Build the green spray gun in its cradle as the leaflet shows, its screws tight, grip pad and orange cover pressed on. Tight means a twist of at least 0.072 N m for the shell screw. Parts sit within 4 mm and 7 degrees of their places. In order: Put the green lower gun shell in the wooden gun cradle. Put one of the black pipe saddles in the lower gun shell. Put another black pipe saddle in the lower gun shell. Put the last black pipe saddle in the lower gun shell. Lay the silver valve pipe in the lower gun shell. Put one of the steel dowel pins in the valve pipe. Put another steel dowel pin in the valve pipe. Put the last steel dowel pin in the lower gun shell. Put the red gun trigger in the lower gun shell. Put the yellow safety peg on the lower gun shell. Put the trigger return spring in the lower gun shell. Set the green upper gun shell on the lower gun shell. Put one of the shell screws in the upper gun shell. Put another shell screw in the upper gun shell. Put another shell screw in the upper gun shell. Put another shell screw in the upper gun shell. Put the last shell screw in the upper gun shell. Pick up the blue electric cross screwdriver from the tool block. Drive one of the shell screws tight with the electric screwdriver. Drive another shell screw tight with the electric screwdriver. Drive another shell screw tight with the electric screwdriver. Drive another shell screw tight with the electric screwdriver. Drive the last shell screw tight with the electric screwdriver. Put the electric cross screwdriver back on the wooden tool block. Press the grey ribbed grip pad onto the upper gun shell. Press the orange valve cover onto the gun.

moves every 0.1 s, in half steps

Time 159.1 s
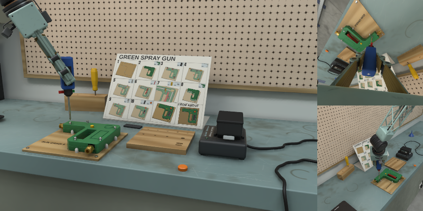C513 R423532493546586521458500591041e395365405

hold
hold
hold
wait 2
R498502499
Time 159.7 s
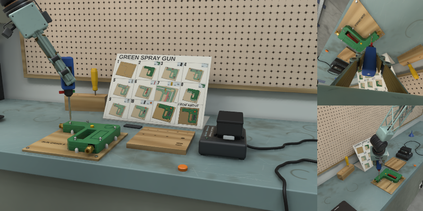C513 R423532494545586521458500591041e396365405

R497506497
R498510499
R498510499
R500510500
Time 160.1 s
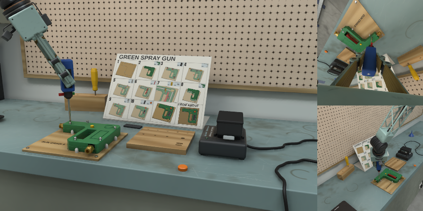C513 R423534493545586522458500591041e395366406

R501508498
R500508500
hold
hold
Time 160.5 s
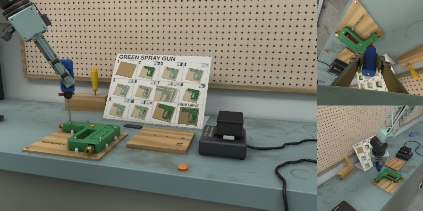C513 R422534493546586522458500591041e395366406

hold
hold
hold
R501510498
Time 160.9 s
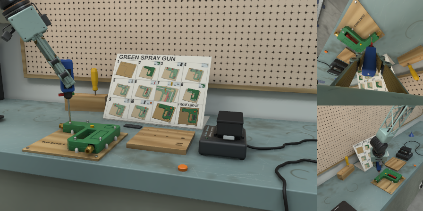C513 R422534493546586522457500590041e395366406

R501512498
R501514498
hold
hold
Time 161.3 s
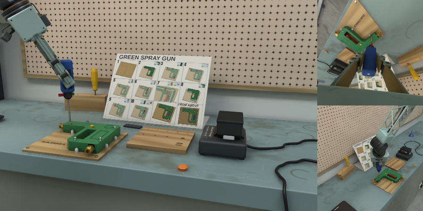C513 R422535493546586522457500590042e395366407

hold
hold
hold
hold
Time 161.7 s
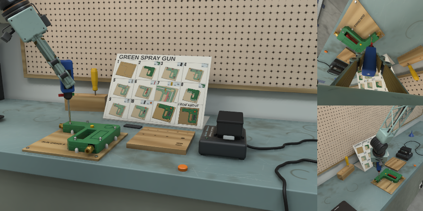C513 R422535493546586522457500590042e395366407

R501514498
hold
hold
hold
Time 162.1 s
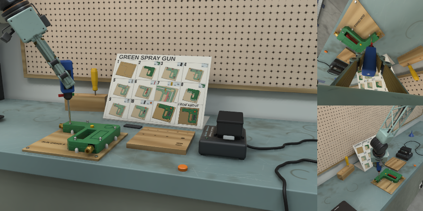C513 R422535493546586522457500590042e395366407

hold
hold
hold
R502512501
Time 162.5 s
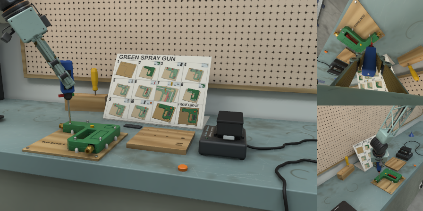C513 R422535493546586522457500590042e395366407

hold
R500512500
R501512498
hold
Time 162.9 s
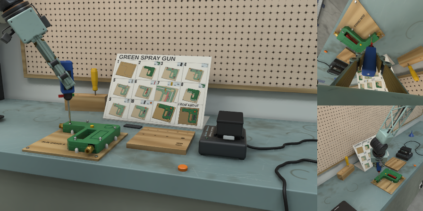C513 R422535493546586522457500590042e394367407

hold
R500512500
hold
R501512498
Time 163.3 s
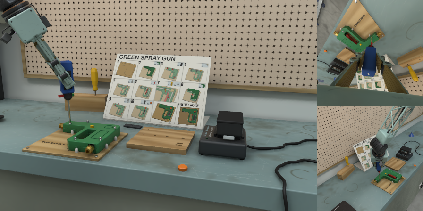C513 R422535493546586522456501590042e394367407

hold
hold
hold
hold
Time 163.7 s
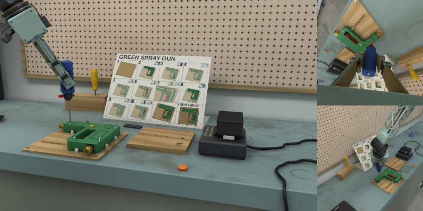C513 R422535493546586522456500590042e395366407

hold
R503506500
R503500500
R503498500499496502500
R501498498499492502500
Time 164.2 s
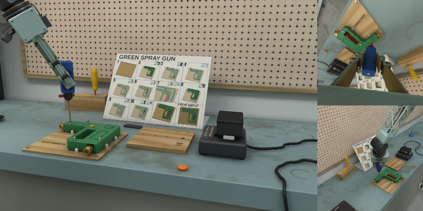C513 R423535493545586523456500590041e395366407

R500494500499492502500
R500488500497496500500
R500480500
R503474503500502500500
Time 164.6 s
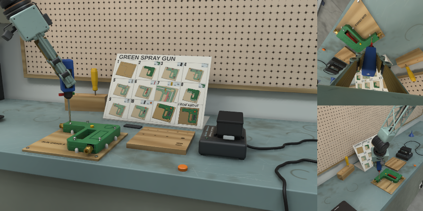C513 R423534493544587524452500588041e396364405

R526478510500504500500
R551486518500506500500
R564494521500508500500
R559496517
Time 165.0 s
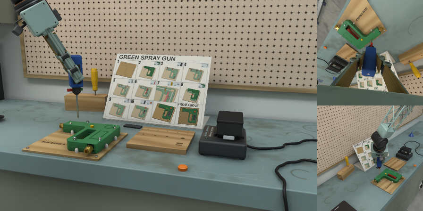C513 R431531496544587521456501590041e401364405

R539502513503504497500
R522510506503502497500
R506510502
hold
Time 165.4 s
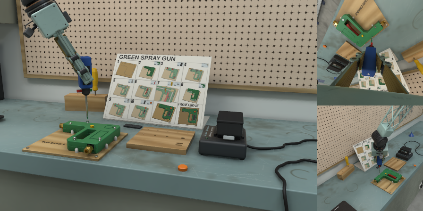C513 R437532498545587521458500591041e404366407

hold
hold
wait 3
R500502500
R500506500
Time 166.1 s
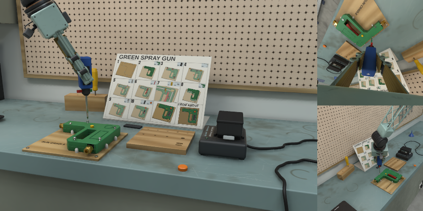C513 R437532498545587521457500591041e404366408

R500510500
R500510500
R500508500
R500508500
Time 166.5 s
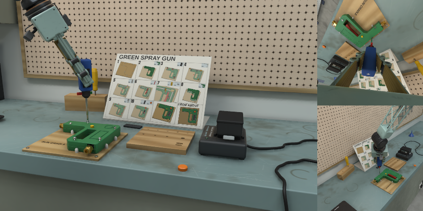C513 R437534498545587521458500591041e404367409

hold
hold
hold
hold
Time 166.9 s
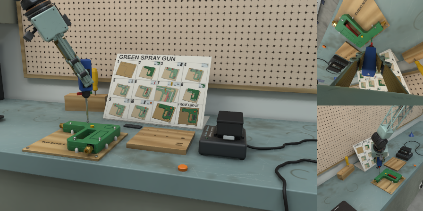C513 R437534498546586521457500591041e404367409

hold
R500510500
R498512499
R498514499
